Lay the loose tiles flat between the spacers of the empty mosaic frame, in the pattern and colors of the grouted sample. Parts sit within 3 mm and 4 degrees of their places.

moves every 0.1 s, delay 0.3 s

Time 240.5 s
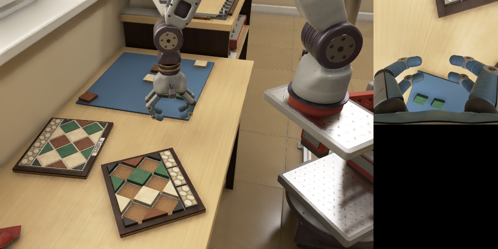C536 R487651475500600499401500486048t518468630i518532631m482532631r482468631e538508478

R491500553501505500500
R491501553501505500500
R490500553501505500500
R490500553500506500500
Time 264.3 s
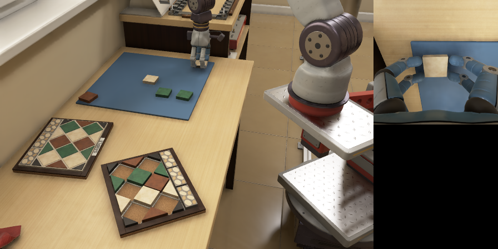C536 R513662580500600500477500403048t518468631i518532631m482532630r482468631e547521540

Rt500504499i500494498m500495498r500505498
hold
Rt500504499
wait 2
R500499500
R500496500
R500493500
R500490498t500504498i500494498m500494498r500505498
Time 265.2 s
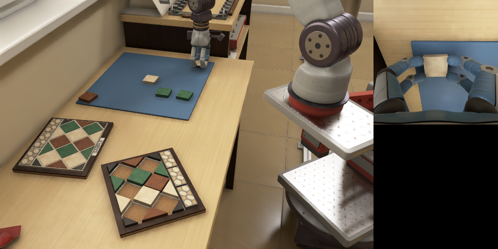C536 R513662580500600500477500403040t518472631i518528630m482528630r482472630e547521540

R499487495
R498484492500501500500
R496484486
R495486479500501500500
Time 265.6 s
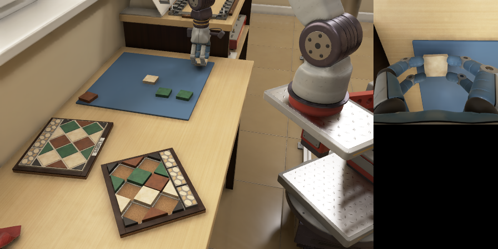C536 R513659579500600500477500403040t518472631i518528630m482528630r482473630e549519538

R493489472500502500500
R491493466
R490496462499501500500
R489498459499501500500
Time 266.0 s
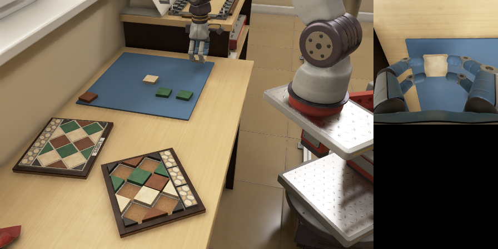C536 R511652572500600501475501403039t518472630i518528630m482528630r482473630e550514532

R489500458500501500500
R489500457500502500500
R489500457
R489500457
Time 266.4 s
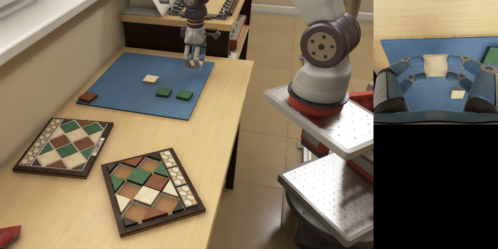C536 R507651555500600500473500404039t518472630i518527630m482527630r482473630e548510523

R489500458499501500500
R489500458500502500500
R489500457
R489500457499501500500
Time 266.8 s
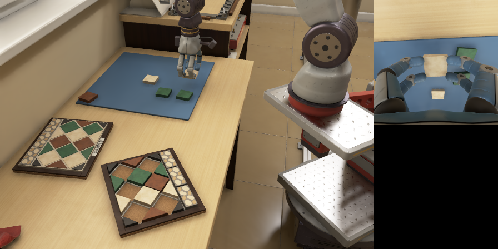C536 R502651536500600500472500404039t518472630i518527630m482527630r482473630e545508513

R488500458499501500500
R489500458499501500500
R489499457500502500500
R489500457
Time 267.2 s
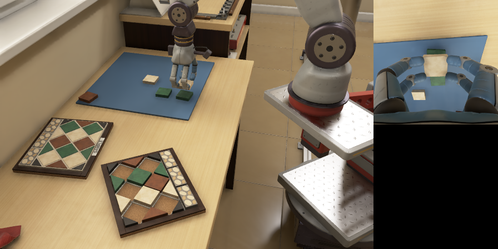C536 R497651518500600500469500405039t518472630i518527630m482527630r482473630e542507503

R489500457499501500500
R489500458499501500500
R488499458499501501500
R488500457499501501500
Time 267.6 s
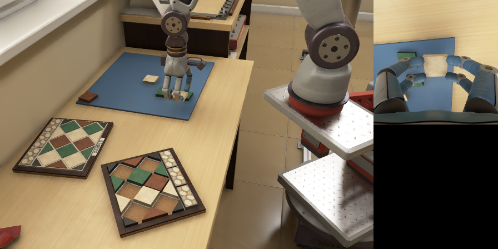C536 R492651499501600501467501405038t518472630i518527630m482527630r482473630e540507493

R489500457500502500500
R489500457
R489499458499501500500
R488500458499501500500
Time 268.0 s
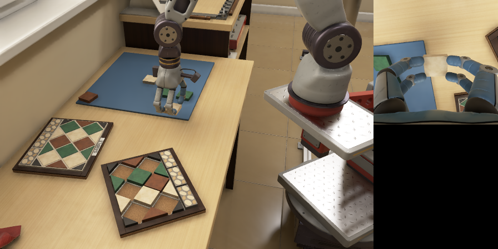C536 R487651481500600500466500406039t518472630i518527630m482527630r482473630e538508483

R489500457500501500500
R489500457500501500500
R489500457499502500500
R488501458
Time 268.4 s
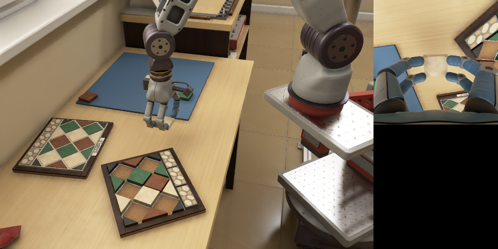C536 R482651462501600500464501407039t518472630i518527630m482527630r482473630e535510473

R489502460500501501500
R490505463500501501500
R492508470499501500500
R494511478499502500500
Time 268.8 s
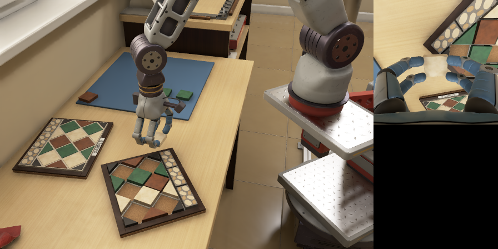C536 R477651446501600500462500408039t518472630i518527630m482527630r482472630e533514463

R496510487
R498509494500501500500
hold
hold
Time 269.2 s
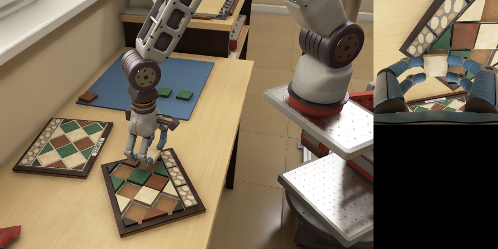C536 R473655432500600500460500409040t518472630i518528631m482528630r482472630e530519455

R500499500
hold
hold
hold
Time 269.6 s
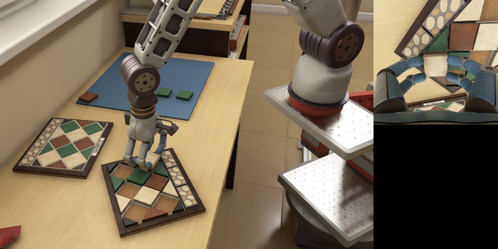C536 R473657431500600500459500409040t518472630i518528631m482528630r482472630e528521454

hold
R500503500500501500500
R499507499
R499508499
R500507500i500494497r500505499
R500506500
R500505500
hold
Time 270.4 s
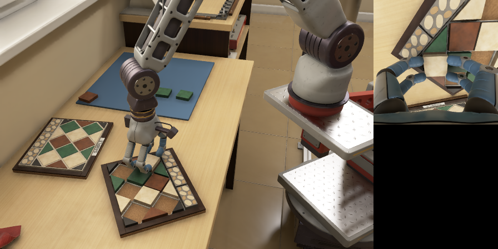C536 R473659431500600500458500409040t518472630i518528631m482528630r482472630e527522453

hold
hold
Rt500503499i500497499m500497499r500503499
R500501500t500501500i500499500m500499500r500501500
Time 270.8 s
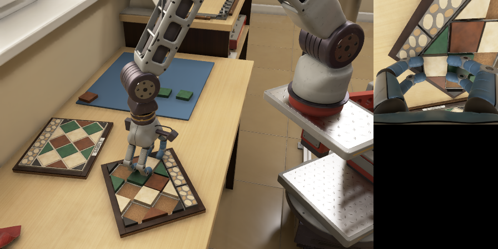C536 R473661431500600500458500409040t518471631i518528630m482528630r482472630e526523453

Rt500499500i500501500m500501500r500499500
hold
Rt500498500i500502500m500502500r500498500
Rt500498500i500502500m500502500r500498500
Rt500497500i500503500m500503500r500497500
Ri500503500
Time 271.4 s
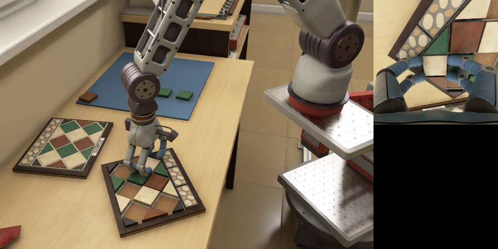C536 R473661431500600500458500409041t518471631i518528630m482528630r482472631e526523453

R500500500i500503500m500503501
hold
R500499501
R501498503
R502499505i500499500
R503503506i500500501
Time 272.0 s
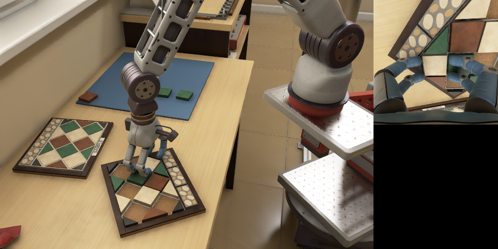C536 R473661431500600500458500409048t518468631i518532630m482531630r482468631e526523453

hold
R501500502m500499500
R501496502
R501490502
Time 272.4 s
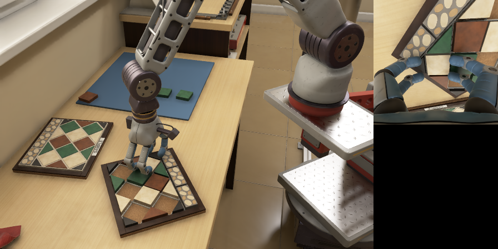C536 R474661432500600500458500409048t518467631i518532630m482532631r482468631e526523454

R502484507
R504480515
R507481526
R510486538500499500500
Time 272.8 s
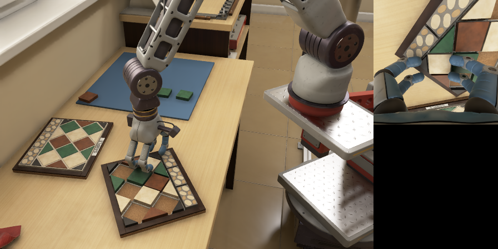C536 R474659433500600500458500409049t518467631i518532631m482532631r482468631e527521455

R512492547
R513497550500499500500
R513500551
R513500551
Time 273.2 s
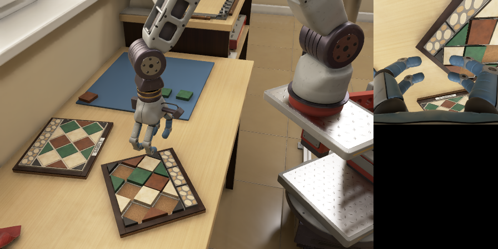C536 R477652444500600500459500409049t518467631i518532631m482532631r482468631e533514462

R513500550
R513500550500499500500
R513500550
R513500550501499499500
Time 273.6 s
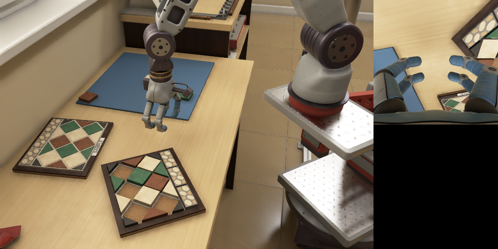C536 R483651466500600499460499408049t518467631i518532631m482532631r482468631e536510474

R513500550
R513500551501499500500
R513501550
R513504549
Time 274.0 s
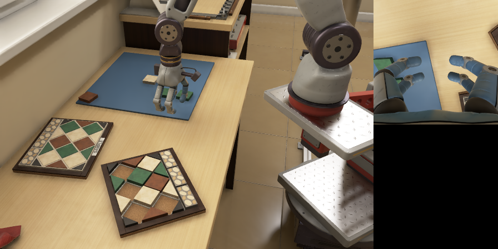C536 R488651488500600499461499408049t518467631i518532631m482532631r482468631e538508486

R512508543500499500500
R509511533
R505512521501499500500t500501500
R502511510
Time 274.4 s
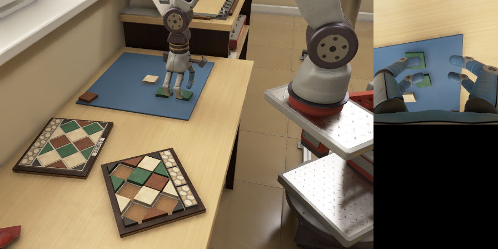C536 R494652510500600500462499408049t518467631i518532631m482532631r482468631e541507498

R501508503
hold
hold
hold
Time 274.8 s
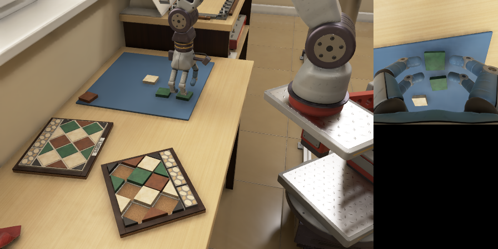C536 R497656520500600499463499407048t518468631i518532631m482532631r482468631e538510505

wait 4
R500504500
R500508500
R500511500
R499510500
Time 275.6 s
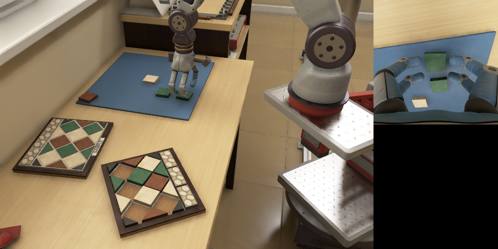C536 R497657520500600500463500407048t518468631i518532631m482532631r482468631e538510505

R499507500
R500505500
hold
hold
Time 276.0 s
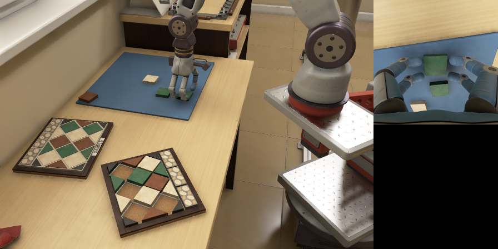C536 R497661520500600500463500407048t518468631i518532631m482532631r482468631e535513506

hold
Rt500503500i500496500m500496500r500503500
Rt500504500i500495500m500495500r500505500
Ri500495500m500495500r500505500
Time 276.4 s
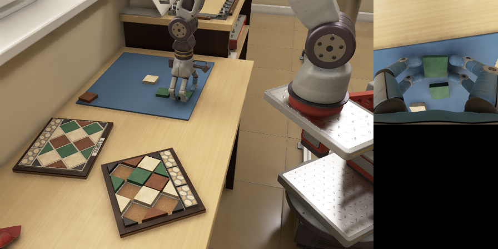C536 R497663520500600500463500407048t518468631i518532631m482532631r482468631e534514506

Rt500501500i500499500m500499500r500501500
Rt500503499i500496499m500496499r500503499
Rt500505499i500494498m500494498r500505498
hold
Ri500495498
Rt500504498
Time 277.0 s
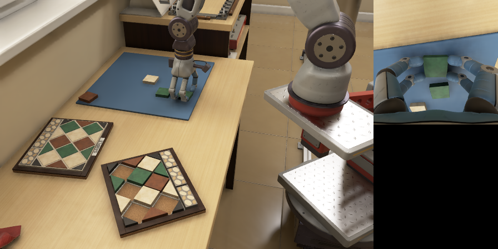C536 R497662520500600500463500407042t518471631i518529631m482529631r482471631e534514506

hold
Ri500495498r500505499
R500500500
R500498500
R500494500
R500491499
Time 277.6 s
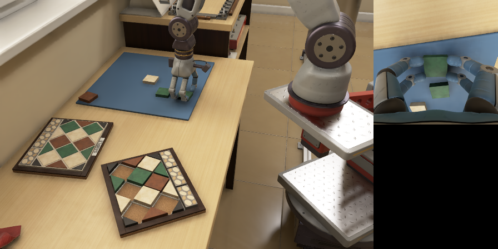C536 R497662520499600500463500407040t518472631i518528630m482528630r482472630e534513506

R500488497
R500485494
R499484489
R499485482500500499500
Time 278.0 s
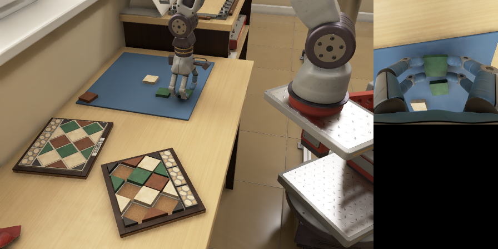C536 R497659520500600500463500407040t518472631i518528630m482528631r482472630e536512506

R498487475
R497491468
R496495463
R496498459500501500500
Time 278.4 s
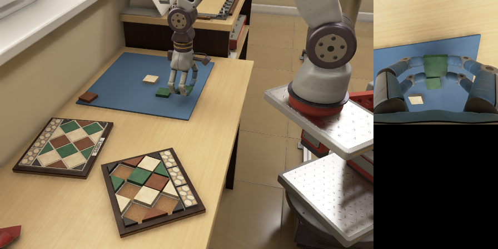C536 R497653514500600500463500407040t518472631i518528630m482528631r482472630e540508501

R496499458
R497500457
R497500457
R496500457
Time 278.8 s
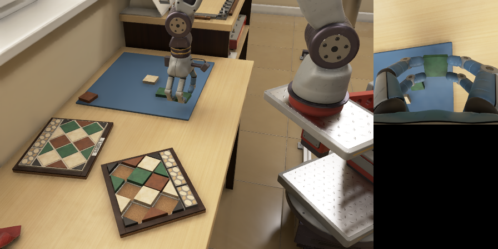C536 R495651497500600501462501407040t518472631i518528630m482528631r482472630e541506492

R496500457499501500500
R496500457t500505498m500494497
R496500457
R497500457
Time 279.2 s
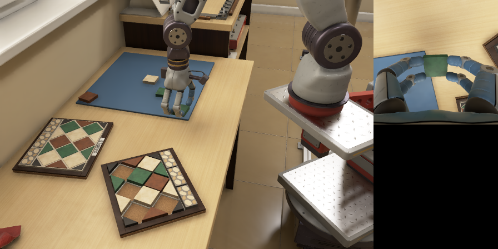C536 R493651478500600501462501408040t518472631i518528630m482528631r482472630e540506482

R497500457
R496500457
R496500457500501500500
R496499457
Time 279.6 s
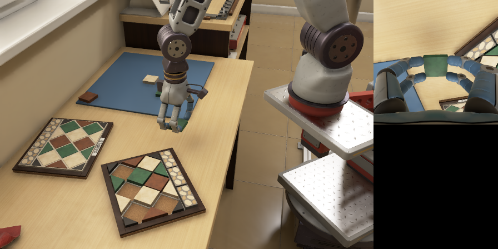C536 R492651460500600500461500408040t518472631i518528630m482528630r482472630e540507471

R496500456
R496500457
R496500457
R497500457499501500500
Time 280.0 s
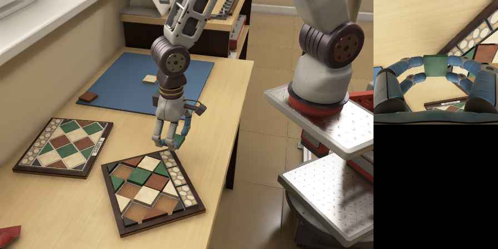C536 R490651441500600501460501408040t518472631i518528630m482528630r482472630e539510461

R496500457
R496500457
R496501458
R497503460
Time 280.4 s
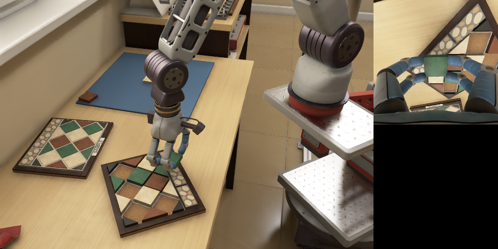C536 R488651422500600500460500408040t518472631i518528630m482528630r482472630e539513451

R497506465
R498510472500501500500
R498511482
R499510491
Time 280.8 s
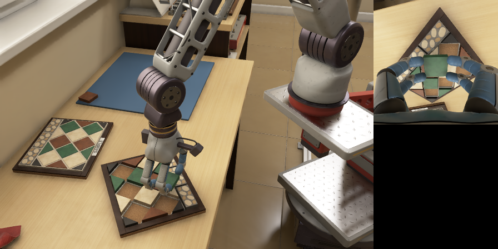C536 R487652404501600500460500408040t518472631i518528630m482528630r482472630e538518442

R500507497
R500503499
hold
hold
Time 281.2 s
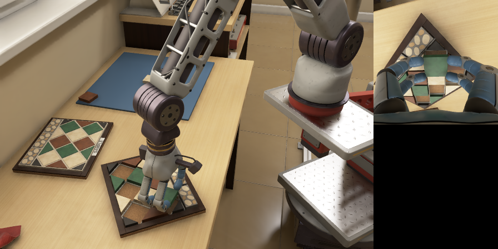C536 R486656397501600500459501409040t518472631i518528630m482528630r482472630e536523436

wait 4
R500503500500501501500
R500506500
R500508500
R500508500
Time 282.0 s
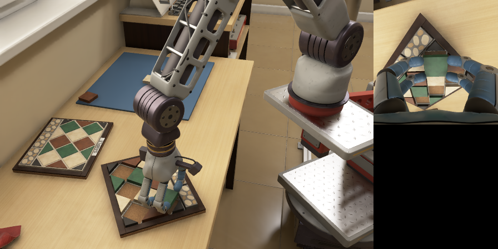C536 R486657397500600500459500409040t518472631i518528630m482528630r482472630e536524436

R500506500
R500504500
R500502500
hold
